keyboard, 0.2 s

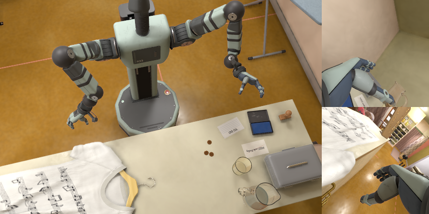R -405 1493 530, 5 99 -15, -96 0 -28, 62, tips 13 3 105, 18 77 106, 3 79 105, -10 78 102. L 433 1272 611, -13 -1 -99, -99 10 13, 81, tips 13 10 103, 18 -89 104, 3 -89 105, -11 -90 102. Camera 2513, 1 92 39, 100 -1 0

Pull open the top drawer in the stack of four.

R> a4 f29 w1 i6 q6 x6 thumb 0 -2 -2 index 0 0 -1 middle 0 -4 0
